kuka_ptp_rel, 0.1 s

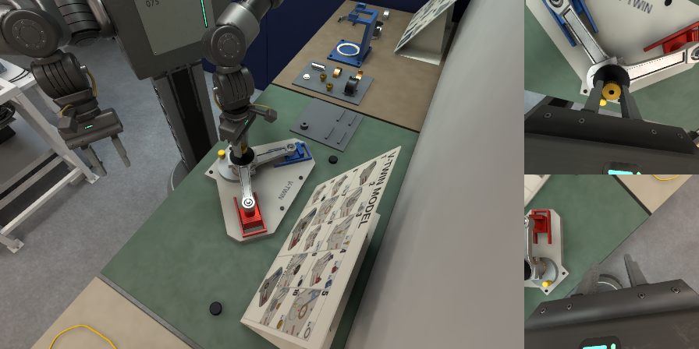R joints 131 52 -120 140 -73 -6 -1, 452 -336 199, 41 -4 -91, -8 -100 0, 44. L joints 114 -9 -119 85 -59 26 37, 509 -33 122, 0 0 -100, 53 -85 0, 30. Torso joints 724. Base. Camera 984 -255 705, -51 31 -81, 55 84 -3

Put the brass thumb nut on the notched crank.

R: PTP_REL {A1 0.04, A2 -0.01, A3 0.01, A4 0.06, A5 -0.01, A6 0.01, A7 0.07}
L: PTP_REL {A1 0.96, A2 -0.58, A3 -1.52, A4 0.40, A5 1.90, A6 0.63, A7 -10.03}
L: GRIP(0.7)
